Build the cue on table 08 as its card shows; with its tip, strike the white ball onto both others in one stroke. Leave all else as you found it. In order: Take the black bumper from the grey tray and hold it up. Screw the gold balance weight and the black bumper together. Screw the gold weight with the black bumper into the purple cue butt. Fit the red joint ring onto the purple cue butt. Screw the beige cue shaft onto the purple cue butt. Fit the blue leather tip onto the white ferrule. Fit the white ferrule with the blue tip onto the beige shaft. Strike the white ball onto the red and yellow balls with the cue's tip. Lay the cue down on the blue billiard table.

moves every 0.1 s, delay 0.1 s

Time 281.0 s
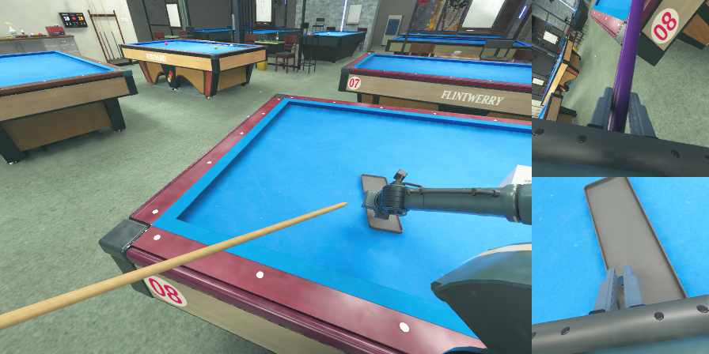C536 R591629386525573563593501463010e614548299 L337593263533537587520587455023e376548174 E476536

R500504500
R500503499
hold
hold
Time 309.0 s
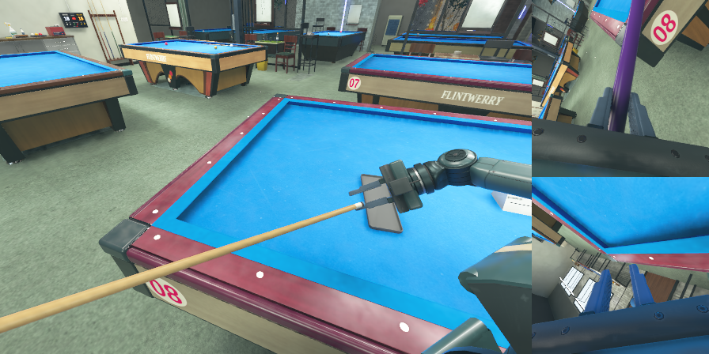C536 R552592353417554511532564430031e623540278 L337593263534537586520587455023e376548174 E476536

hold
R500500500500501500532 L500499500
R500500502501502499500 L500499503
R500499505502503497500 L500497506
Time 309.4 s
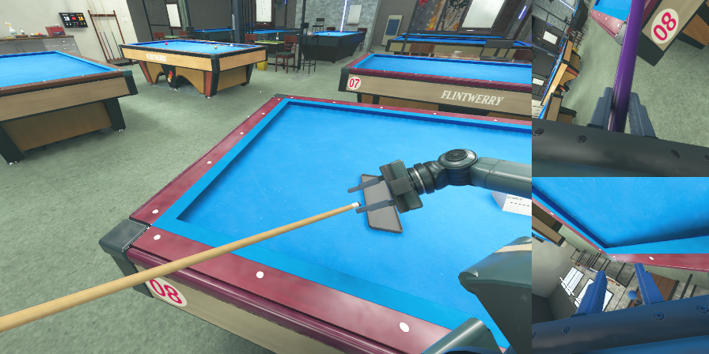C536 R552592353417554512531564429043e624540278 L337593263533537587520587455023e376548174 E476536

R499499511503506494500 L500495511
R499499516504510491500 L501493516
R499498522505511490500 L502492522500500502500
R499498526506512489500 L502490527
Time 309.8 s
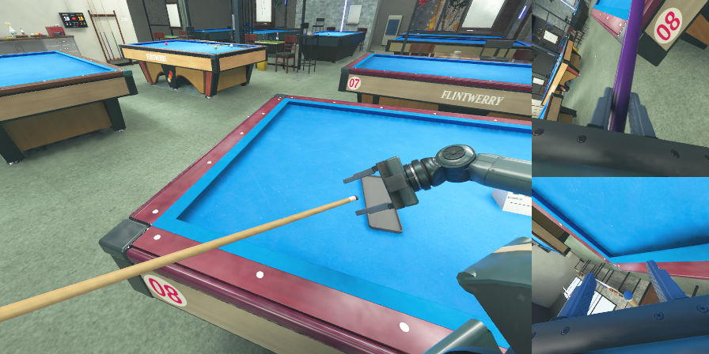C536 R552592357423560521530564429072e624539278 L337591267533537587520587455023e375547176 E476536

R498498529506512489500 L502489530500501502500
R498497530506512490500 L502489530499501502500
R498497530505512490500 L501490530
R499498530505512489500 L501489530500500503500
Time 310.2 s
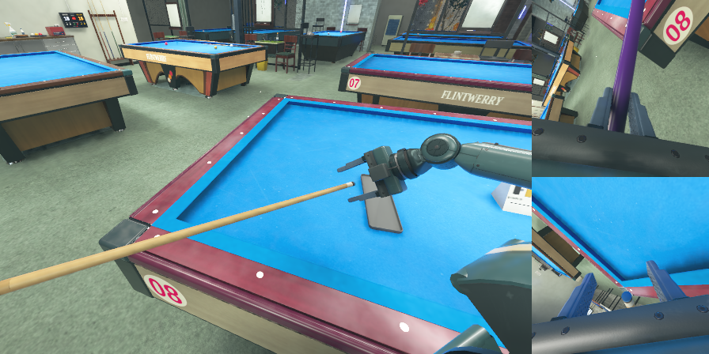C536 R551591369438568539528565430072e622539282 L338587280533538587519587455023e372543183 E476536

R500498530506512489500e495502512 L502489530e493496520
R499497530506512489500e489505521 L502489530
R499498530505512489500e487506524 L502490531499500502500
R499496532506512490500 L501486532
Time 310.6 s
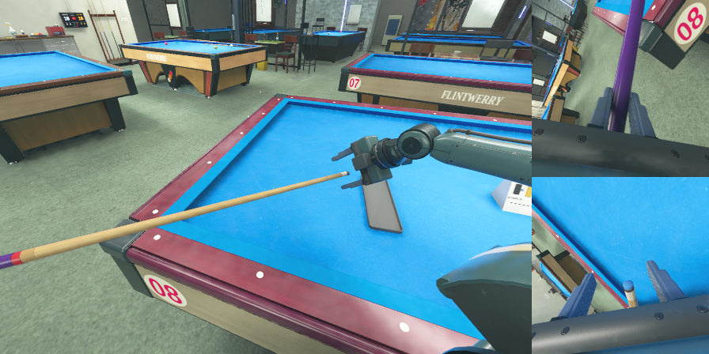C536 R550590381457573553527566430072e618541291 L339584292532539586518587454023e369541191 E476536

R500497532506513490500 L502488530
R499497531506513489500 L502489530500500502500
R499497530506512489500e479501528 L501489530
R499498530505512489500e477495528 L502488530500500503500
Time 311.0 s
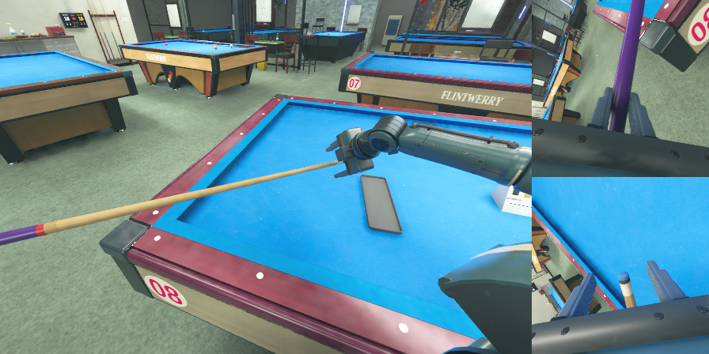C536 R549590395479573565525568431072e611546302 L340580306532539587517587454023e367539201 E476536

R499496531506512489500 L502488530
R499497530505512489500 L502488530
R499498530505512490500 L502489530499500502500
R499498530505512490500 L501489530
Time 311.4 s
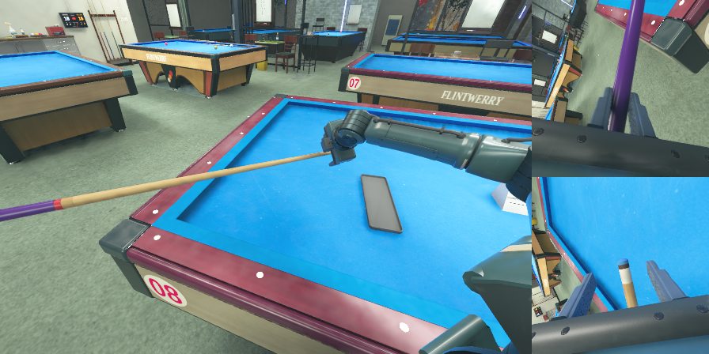C536 R549588408503569572524570432072e600544314 L341575319531539586516588454023e366537212 E476536

R499498529505512489500 L501489530500500503500
R499498528505512489500 L502489528
R499498524505511489500 L502491524
R499498519505510490500 L501492519
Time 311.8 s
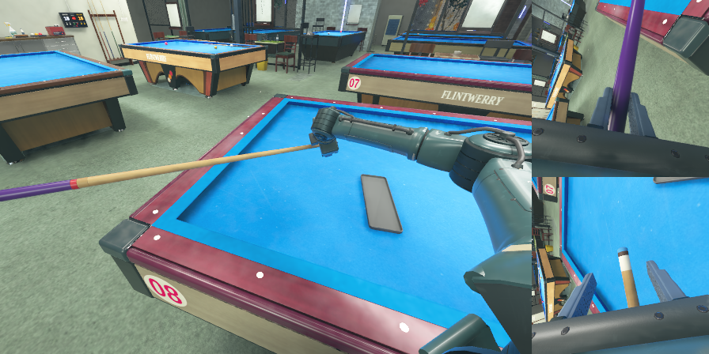C536 R548587421526561574523571433072e586546324 L342571332530540586514588454023e368536223 E476536

R499499513504508493500 L501494513500500502500
R499499507503505495500 L501495507
R501499503 L500497502
R501499501500501499500
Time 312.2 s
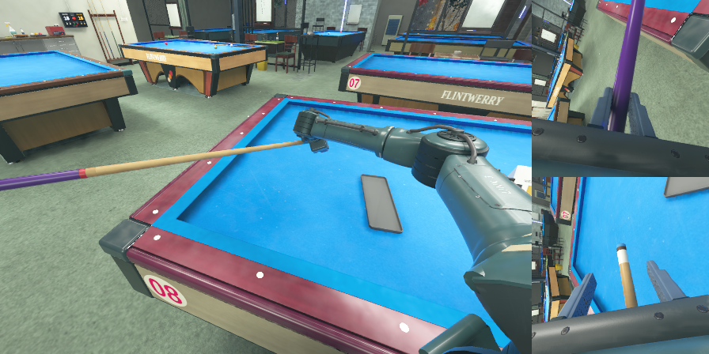C536 R548586427541553574524572435072e574547329 L342569338529541586514588454023e369535230 E476536

hold
hold
R500500499 L501498499500501500500
hold
R501501499500500500460
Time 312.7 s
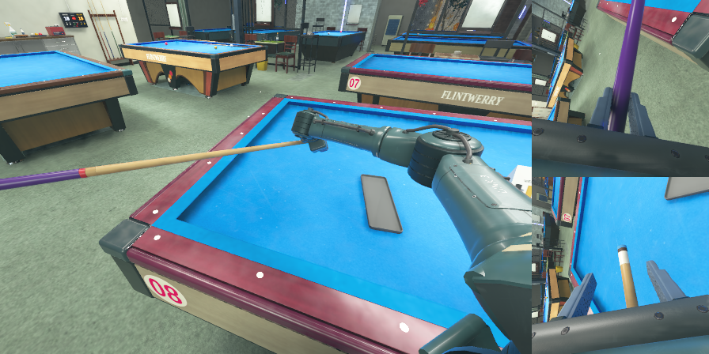C536 R548586427543553573524572435072e573547329 L342569338529541586514588454023e369535230 E476536

R502503498500500500460
R502503497500500500460
R502503496500500500460
R502502497500500500460
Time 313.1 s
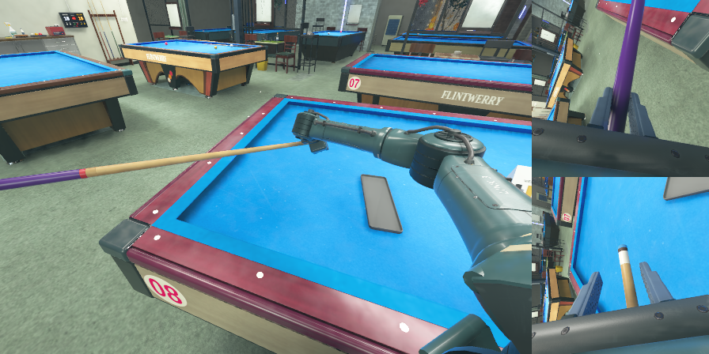C536 R548587426542553573524572435049e574548329 L342569338530541586513588454023e369535230 E476536

R502501499500500500460 L501498500501500499500
hold
hold
hold
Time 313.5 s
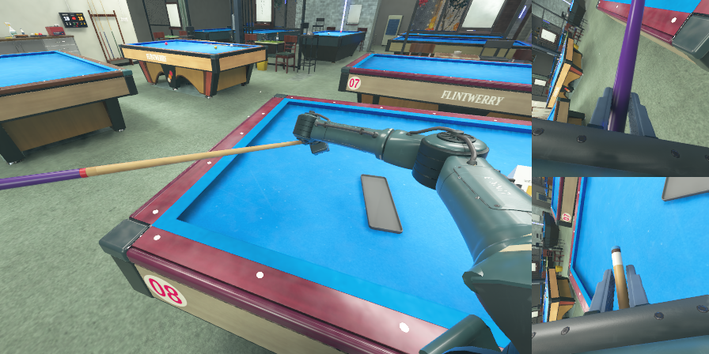C536 R548587426542553573524572435013e575548329 L342569338529541586514588454023e369535230 E476536

hold
hold
hold
B498499498
B494495494
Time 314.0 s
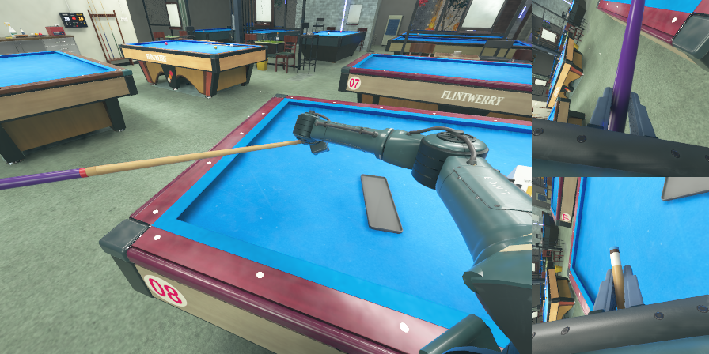C536 R548587426542553573524572434011e575548329 L342569338529541586514588454023e369535230 E476536

R501500499 B489489488
B482484482
B476479476
B471475470
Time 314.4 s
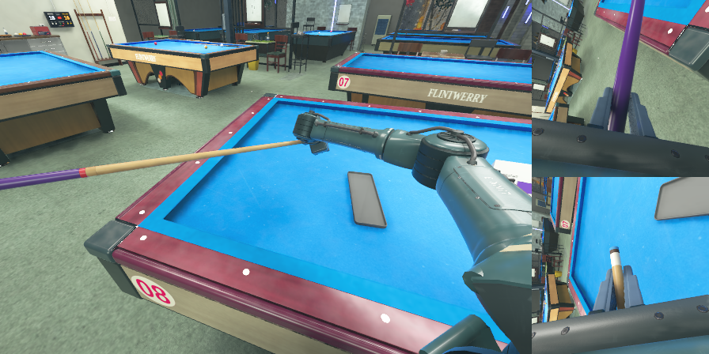C536 R549587425542553573523572434011e573548330 L342570338530541586514588454023e367536229 E476536

B467471466
B463468462
R501500500 B460466460
B458465458
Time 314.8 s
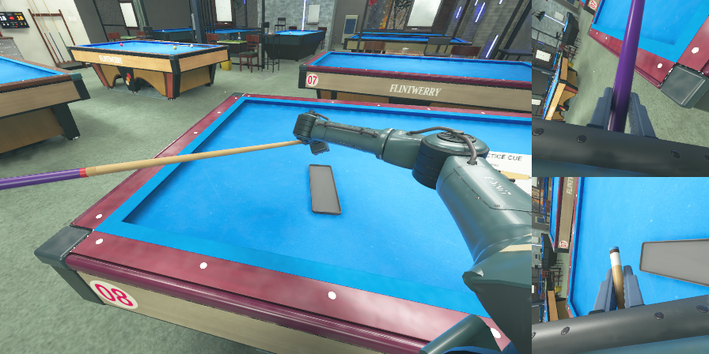C536 R549587426542553573523572434011e571548331 L342570338530541586514588454023e366535229 E476536

B458465457
B459466458
B460467459
B462468462
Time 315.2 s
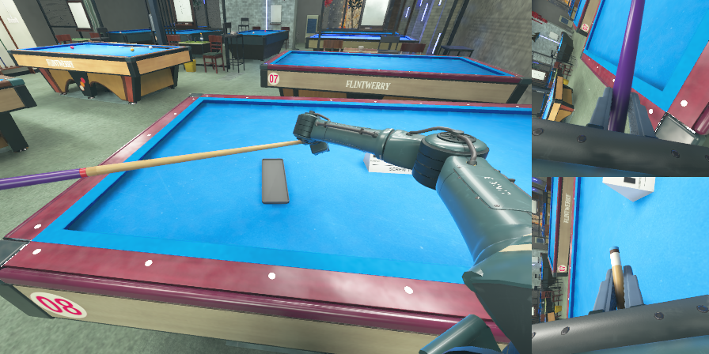C536 R548587426542553573523572434011e571548331 L342569338529541586514588454023e366535229 E476536

B466471465
B470474469
B475478474
B481483480
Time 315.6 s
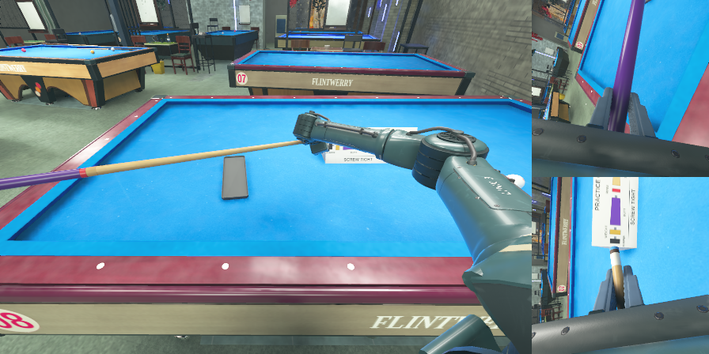C536 R548587426542553573523572434011e572548330 L342569338529541586514588454023e367535229 E476536

B487488486
B493494493
B498497497
L499499499 B501497498
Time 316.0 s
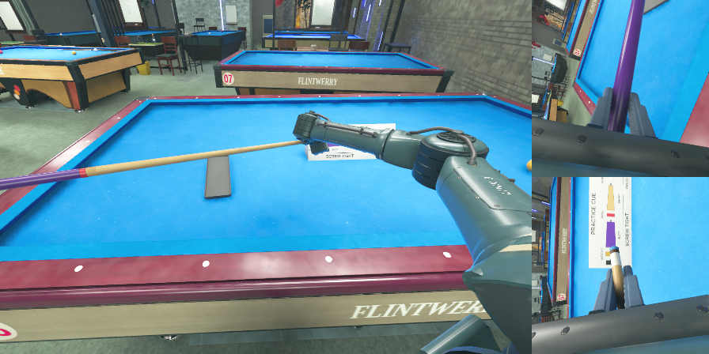C536 R548587426542553573523572434011e575548329 L342569338529541586514588454023e369536230 E476536

B503493495
B504488491
B504483488
B505479486
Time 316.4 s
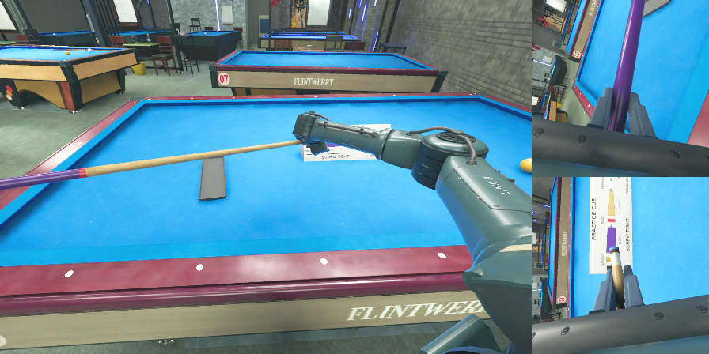C536 R548587426542553573523572434011e574548329 L342570338529541586514588454023e368536229 E476536

B506476484
B506473481
B507470479
B508468477
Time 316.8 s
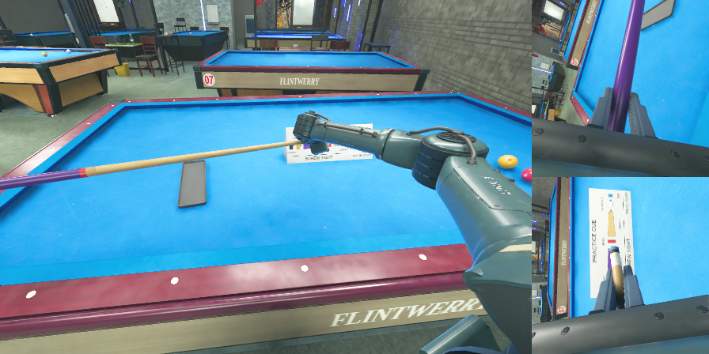C536 R548587426542553573523572434011e573548328 L342570338530541586514588454023e368536228 E476536

B509466476
B509464475
B509462474
B509461473
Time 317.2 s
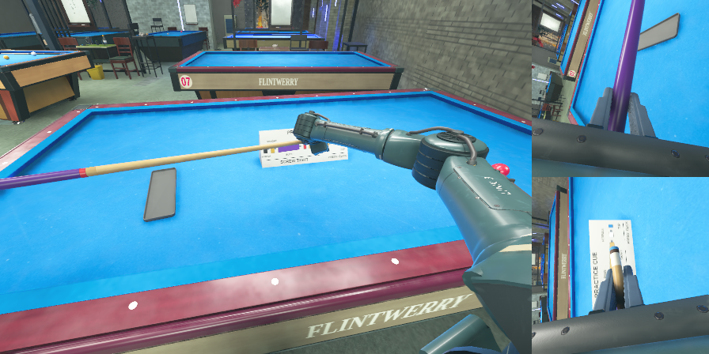C536 R548587426542553573523572434011e572548328 L342570338530541586514588454023e367536228 E476536

B509461472
B510461472
B510461472
B509462473
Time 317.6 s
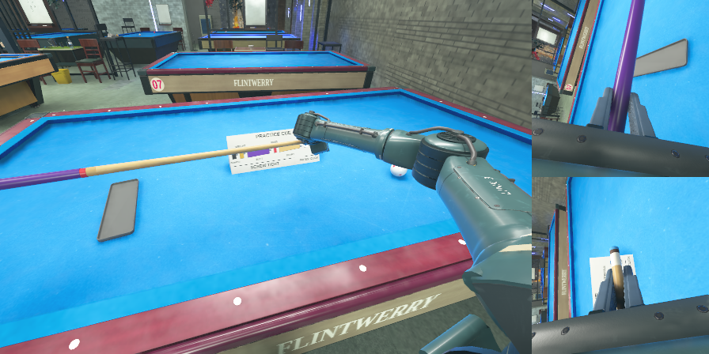C536 R548587426542553573523572434011e572548328 L342569338530541586514588454023e367536227 E476536

B509463474
B508465476
B508467477
B508470479
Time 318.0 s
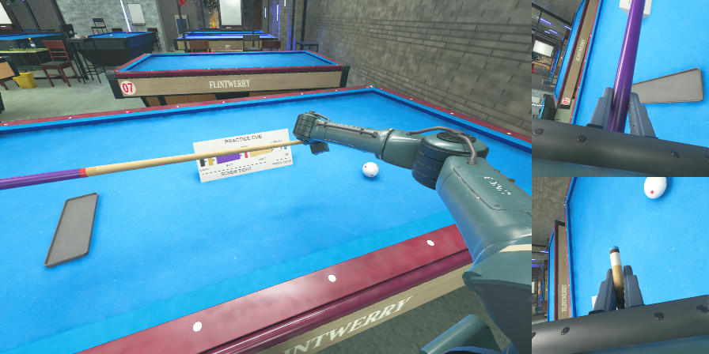C536 R548587426542553573523572434011e573548328 L342569338529541586514588454023e367536228 E476536

B507472481
B506476483
B505479485
B504483488
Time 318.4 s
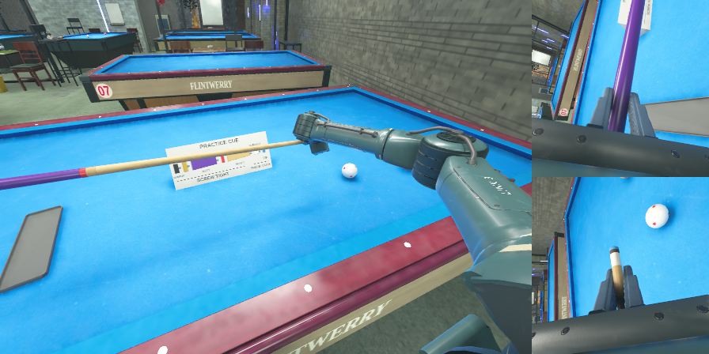C536 R548587426542553573523572434011e573548328 L342569338529541586514588454023e368536229 E476536

B503487491
B503492494
B502496497
hold
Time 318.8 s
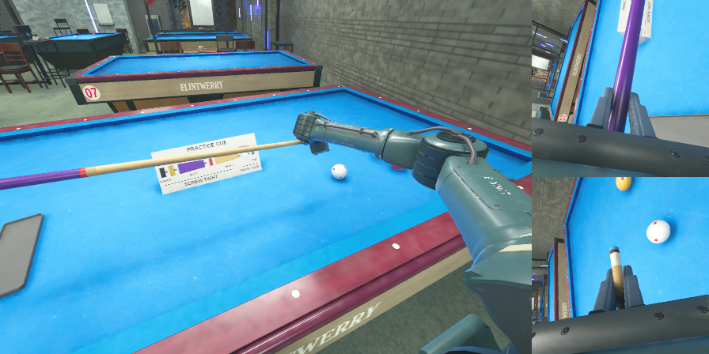C536 R548587426542553573523572434011e574548329 L342569338529541586514588454023e369536230 E476536

hold
hold
hold
hold
R500501500500500500500 L500500499
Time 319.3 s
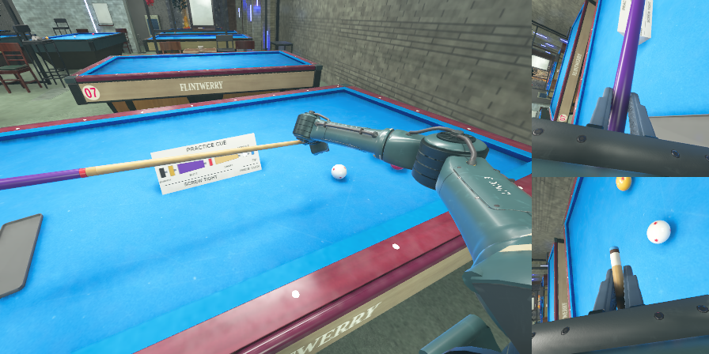C536 R548587426542553573523572434011e575548329 L342569338529541586514588454023e369536230 E476536

R500506500e500506500 L500505499e500506500
R501514500e500514500 L501512500e500513500
R501520500e500519500 L501518500e500518499
R501521500e500519500 L501520500e500519500
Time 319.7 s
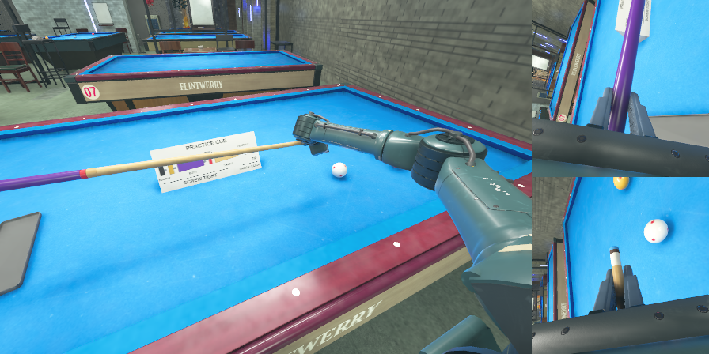C536 R548588426542553573523572434011e575548329 L342570338530541586514588454023e369535230 E476536

R500520500e500518500 L500519499e500519499
R500518500e500517500 L500516499e500518499
R500517500e500517500 L500514499e500517499
R501516500e501517500 L501515499e500516499
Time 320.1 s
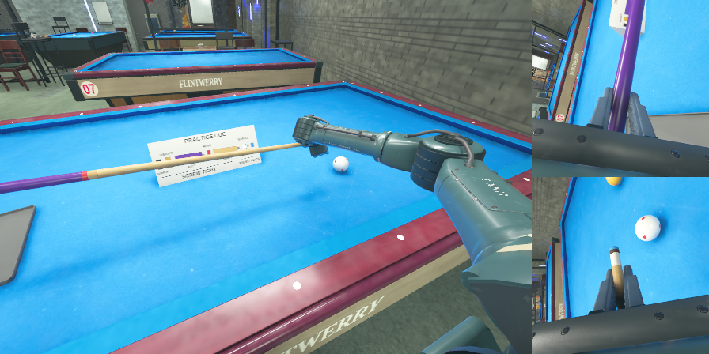C536 R548589426542553573523572434011e575548329 L342572338529541586514588454023e369536230 E476536

R501518500e501519500 L501517500e500518499
R501518500e501519500 L500516500e500519500
R500520500e500519500 L500517500e500519499
R500517500e500517500 L500515499e500517499
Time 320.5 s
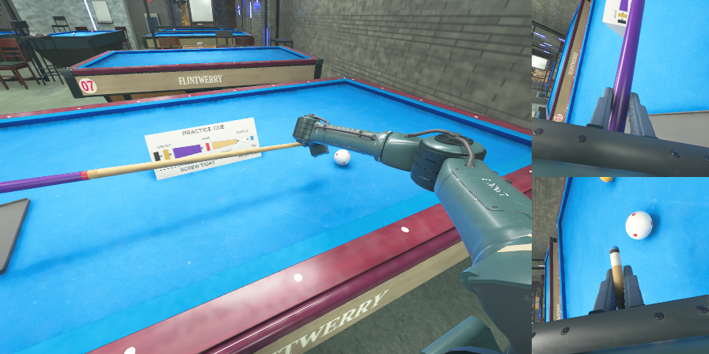C536 R548589426542553573523572434011e575548329 L342571338530541586514588454023e369535230 E476536

R500517500e500516500 L500515499e500516499
R500516499e501516500 L501514499e500516499
R501519500e501519500 L501517499e500519499
R501520500e501522500 L501519500e500522499
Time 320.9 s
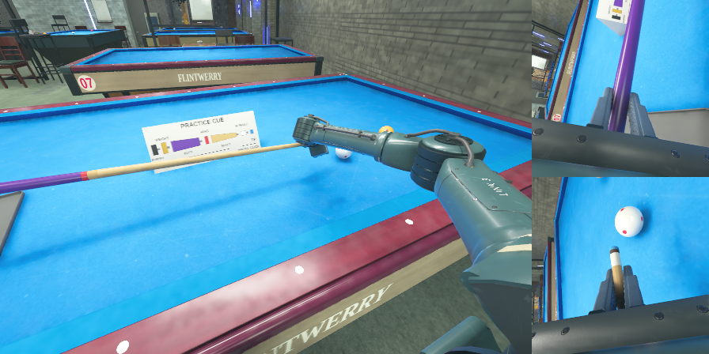C536 R548589426542553573523572434011e575548329 L342571338530541586514588454023e369535230 E476536

R500519500e500521500 L500518500e500522500
R500514500e501517500 L500512499e500517499
R500507500e501510500 L501505499e500510498
hold
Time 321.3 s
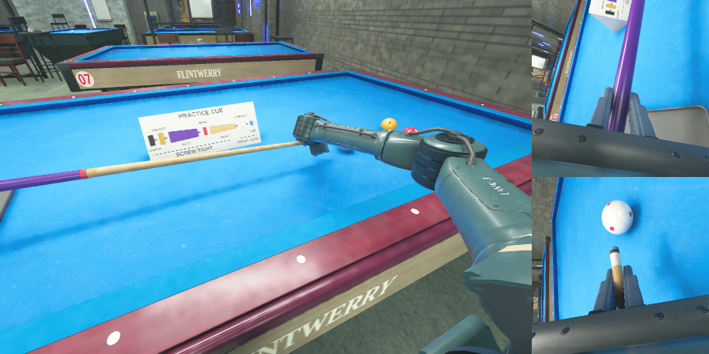C536 R548587426542553573523572434011e575547329 L342570338529541586514588454023e369535230 E476536

hold
hold
hold
R502503502 L502501501
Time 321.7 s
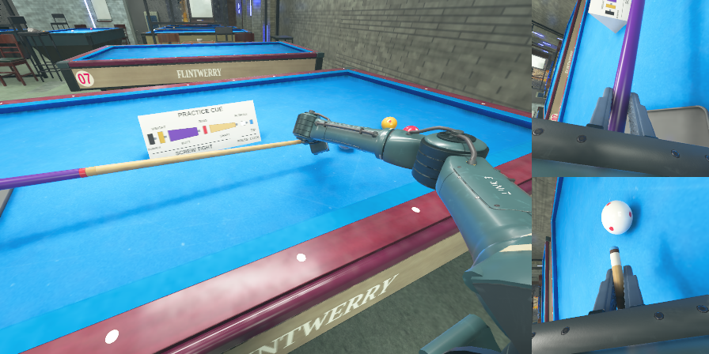C536 R548587426542553573523572434011e575548329 L342569338530541586514588454023e369536230 E476536

R504505504 L504503503
R506509507 L507507505
R508511511 L510510507
R510513512500499500500 L511513508
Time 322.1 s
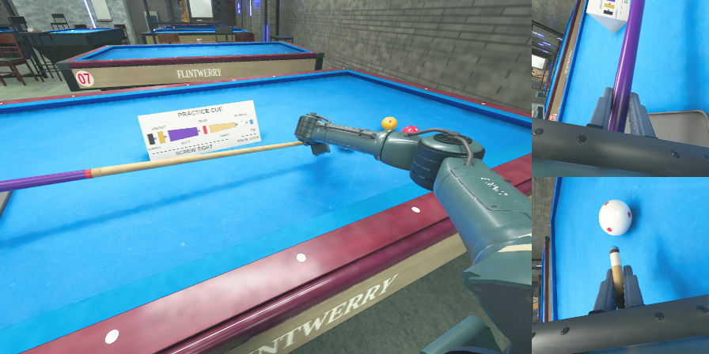C536 R550590428542554573523572434011e574549329 L344572340529541587514588454023e369536231 E476536

R510513512 L511512508501500500500
R507510509 L508508505
R504506505 L505504503
R502503502 L503501501
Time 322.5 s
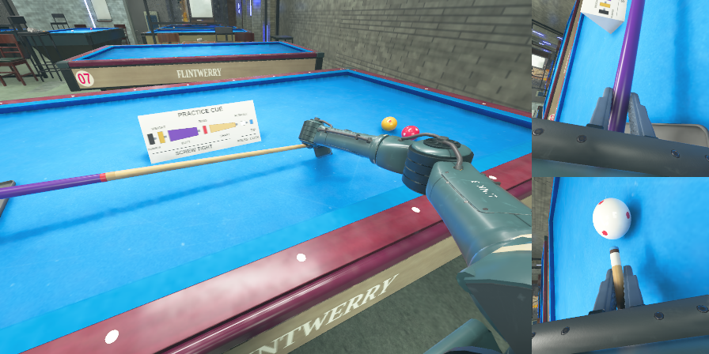C536 R553594432542553574524572435011e572551329 L348577343529540587515588454023e369538232 E476536

hold
hold
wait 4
L500497499
hold
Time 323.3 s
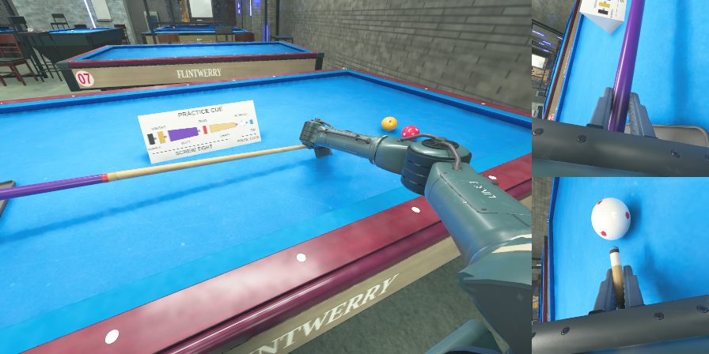C536 R554595433542553574524572435011e571551330 L348577343529540587515588454023e369539232 E476536

hold
R500500500
R500500500500500500517
hold
hold
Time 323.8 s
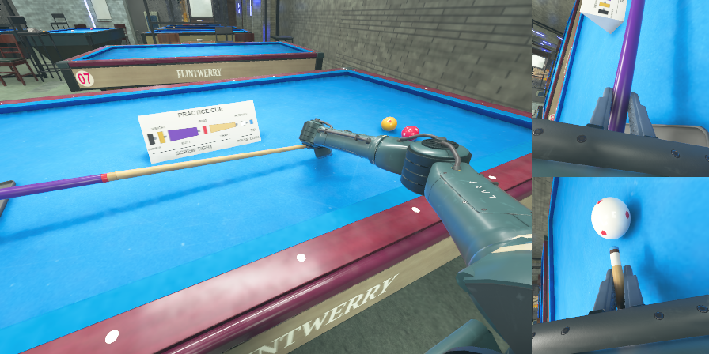C536 R553595433542553574524572435011e571551330 L348577343529540587514588454023e369539232 E476536

hold
hold
R501498498
R502496497
